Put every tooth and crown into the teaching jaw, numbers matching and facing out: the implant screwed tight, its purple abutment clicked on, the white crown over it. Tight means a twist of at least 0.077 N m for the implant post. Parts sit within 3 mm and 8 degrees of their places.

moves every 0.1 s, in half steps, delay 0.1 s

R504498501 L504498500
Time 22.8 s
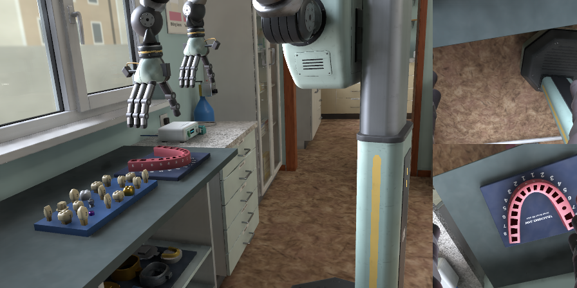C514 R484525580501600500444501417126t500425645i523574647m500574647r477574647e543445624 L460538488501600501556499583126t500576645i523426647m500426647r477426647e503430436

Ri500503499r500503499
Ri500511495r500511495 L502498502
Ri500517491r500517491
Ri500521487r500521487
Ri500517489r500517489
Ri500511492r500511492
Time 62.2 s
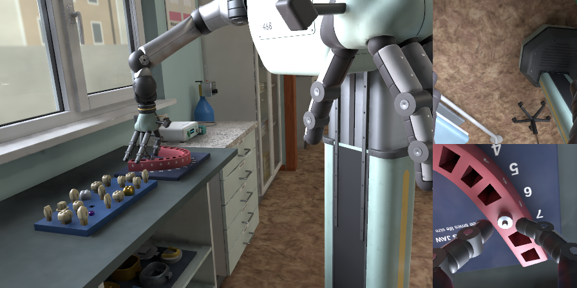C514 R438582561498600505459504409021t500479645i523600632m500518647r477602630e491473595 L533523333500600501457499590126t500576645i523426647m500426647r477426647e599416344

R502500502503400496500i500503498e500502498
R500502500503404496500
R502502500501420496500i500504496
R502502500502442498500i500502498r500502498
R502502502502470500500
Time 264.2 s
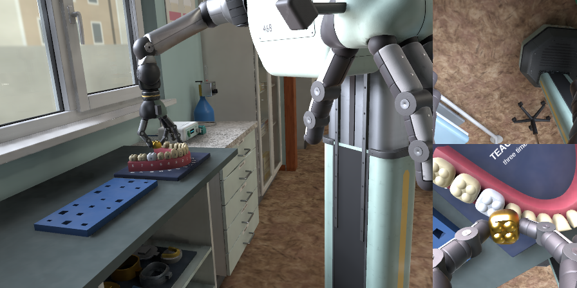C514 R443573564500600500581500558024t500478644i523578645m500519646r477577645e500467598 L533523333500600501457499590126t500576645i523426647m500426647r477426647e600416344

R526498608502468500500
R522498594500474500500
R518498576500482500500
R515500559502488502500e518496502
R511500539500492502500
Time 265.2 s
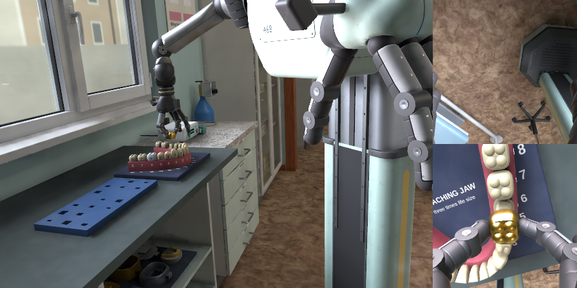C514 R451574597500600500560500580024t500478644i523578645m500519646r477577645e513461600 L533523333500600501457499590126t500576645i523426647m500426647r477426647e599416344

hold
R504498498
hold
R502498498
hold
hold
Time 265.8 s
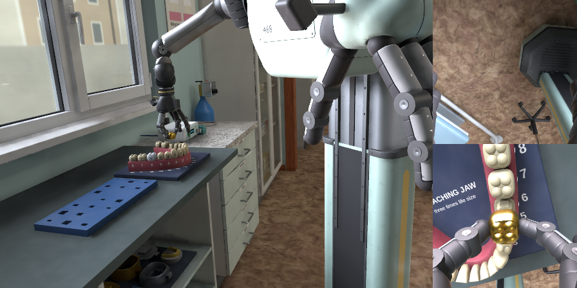C514 R451574597500600500560500580024t500478644i523578645m500519646r477577645e513461600 L533523333500600501457499590126t500576645i523426647m500426647r477426647e599416344

R504504500
R504512501
R504520501
R504526500
R502528500
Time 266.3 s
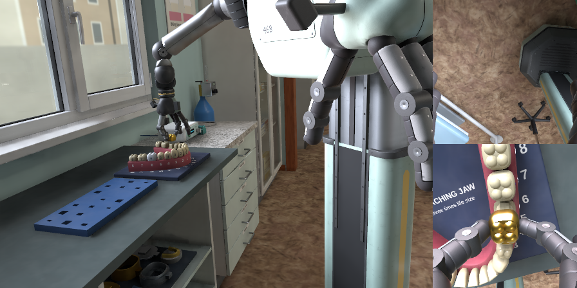C514 R451576597500600500560500580024t500478644i523578645m500519646r477577645e512462600 L533523333500600501457499590126t500576645i523426647m500426647r477426647e599416344

R502526500
R502518500
R504510500
R502504500
hold
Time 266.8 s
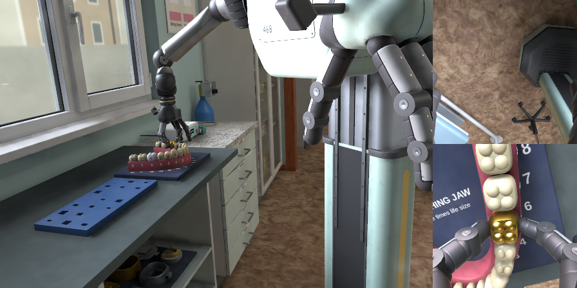C514 R451583597500600500560500580024t500478644i523578645m500519646r477577645e509463599 L533523333500600501457499590126t500576645i523426647m500426647r477426647e599416344

hold
Rt500506498m500491497
R502496500t500502499m500497499
Rt500499500m500501500
hold
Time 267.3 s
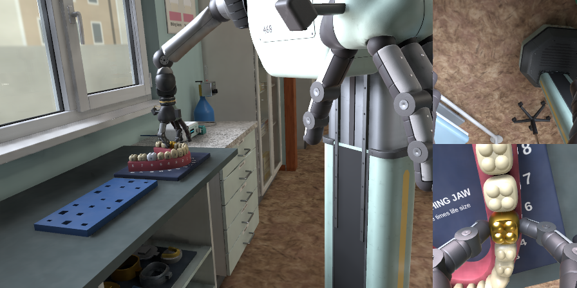C514 R451583597500600500560500580025t500477644i523578645m500520646r477577645e509463599 L533523333500600501457499590126t500576645i523426647m500426647r477426647e599416344

Rt500499500m500501500
Rt500499500
R502496500t500497500i500503499m500503500r500503499
R502490500t500493500i500510495m500507500r500510495
R502478500t500490500i500514492m500510500r500514493
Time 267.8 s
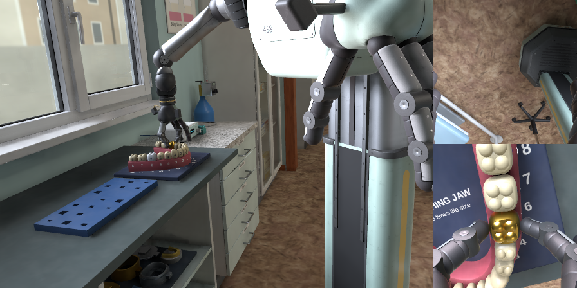C514 R451582597500600500560500580030t500475645i523580645m500523646r477579644e509463599 L533523333500600501457499590126t500576645i523426647m500426647r477426647e599416344

R502464500500504500500t500488500i500513492m500512500r500514492e521496503
R504448500500524500500t500487500i500512492m500512500r500513492
R504440500500546502500t500487500i500511492m500513500r500511492
R506440499500558500500t500488500i500508493m500511500r500508493
R504442498498562500500t500492500e522500501
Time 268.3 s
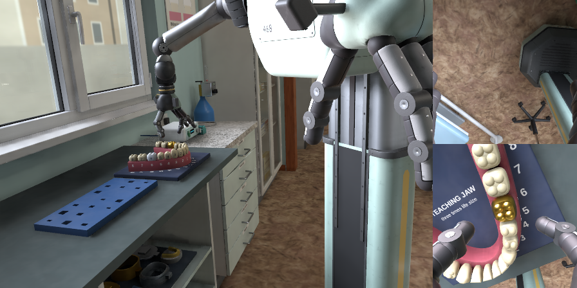C514 R451570597500600500577500564063t500459645i523599633m500540646r477599632e515461600 L533523334500600501457499590126t500576645i523426647m500426647r477426647e599416344

R503448496498564500500i500504496r500503497
R505452495500566500500i500504496r500502498e514478498
R505456495500564500500i500504496e505462495
R507458495500564500500e505456493
R507460493500564500500e505464493
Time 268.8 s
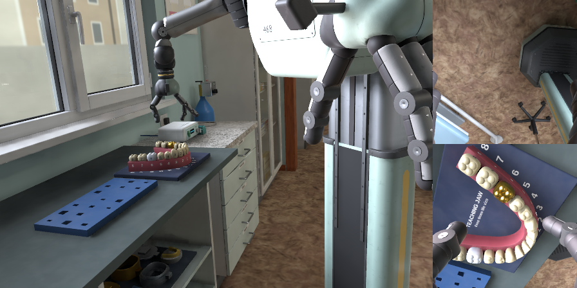C514 R452557596500600500600500509074t500453645i523598633m500545646r477598633e520457600 L533523333500600501457499590126t500576645i523426647m500426647r477426647e599416344

R509458491500566500500r500503498e505462491
R511460491498566500500i500504496e511468493
R513462490498564500500r500504496e513468492
R516464486498564500500r500503497e515472492
R520466481500566500500e517466490
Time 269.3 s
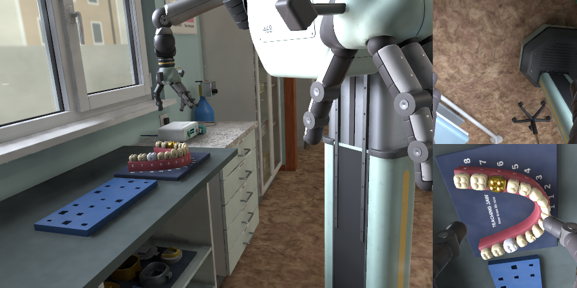C514 R454547593500600500587500450074t500453645i523598633m500545646r477601631e522447598 L533523333500600501457499590126t500576645i523426647m500426647r477426647e599416344

R523472475500564500500i500504496e519474492
R527478470500564500500
R532488468498564500500
R534494466498564502500e525482493
R538498463500560500500i500504496e523478491
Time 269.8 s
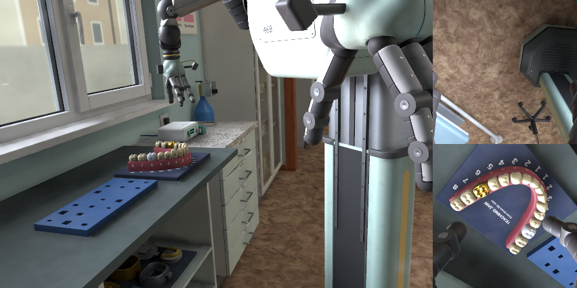C514 R461542586500600500543500410074t500453645i523598634m500545646r477602629e528442596 L533523333500600501457499590126t500576645i523426647m500426647r477426647e599416344

R537500461500554500500
R530500466498542500500
R522498479498526500500
R513500490500512500500
Ri500504497
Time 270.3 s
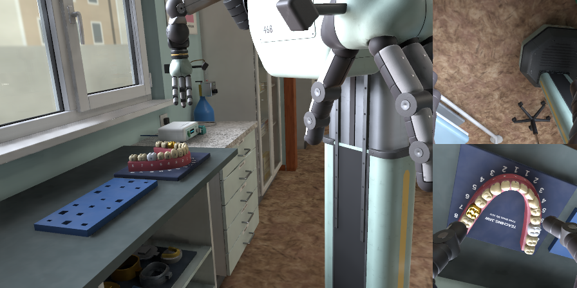C514 R468541578500600500506500400074t500453645i523597634m500545646r477602629e534440594 L533523333500600501457499590126t500576645i523426647m500426647r477426647e599416344

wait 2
Ri500504496
hold
Ri500504497
R502498502i500503498
Ri500503497
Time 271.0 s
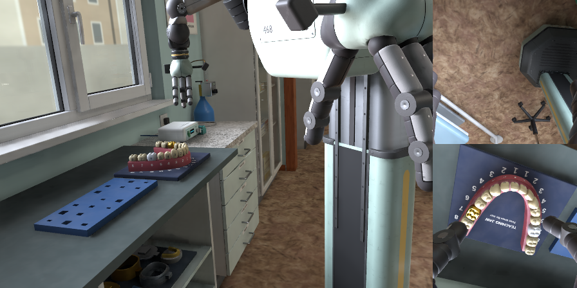C514 R469542578500600501506501400074t500453645i523600632m500545646r477602629e534440594 L533523333500600501457499590126t500576645i523426647m500426647r477426647e599416344

hold
Ri500502498
hold
hold
hold
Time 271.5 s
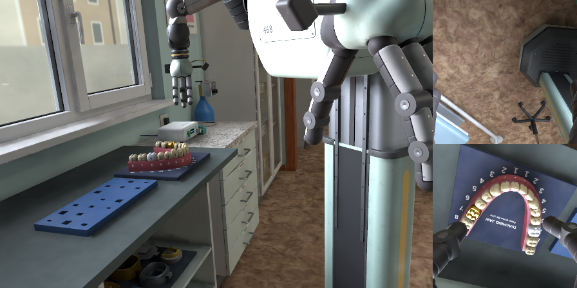C514 R469542578500600501506501400074t500453645i523601631m500545646r477602629e534440594 L533523333500600501457499590126t500576645i523426647m500426647r477426647e599416344

hold
hold
hold
hold
hold
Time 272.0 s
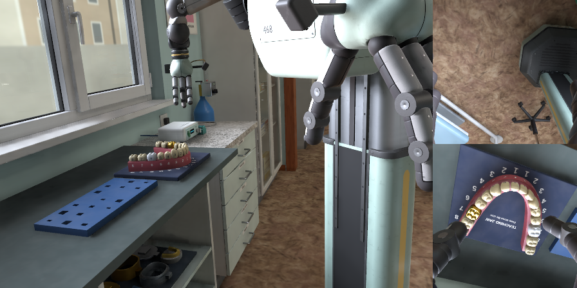C514 R469542578500600501506501400074t500453645i523601631m500545646r477602629e534440594 L533523333500600501457499590126t500576645i523426647m500426647r477426647e599416344

done
